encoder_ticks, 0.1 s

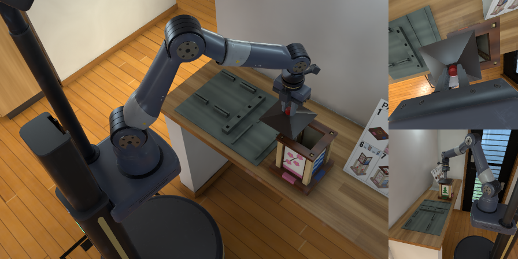R joints 33 41 69 1 70 -36, 505 -273 286, 0 1 -100, 6 -100 -1, 21. Torso joints 542. Base. Camera -236 -778 1298, 36 52 -78, 73 -67 -11
2419,2518,2832,2058,2845,1636,21,542,0,0,2048

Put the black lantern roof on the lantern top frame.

2463,2573,2722,2055,2897,1594,0,542,0,0,2048
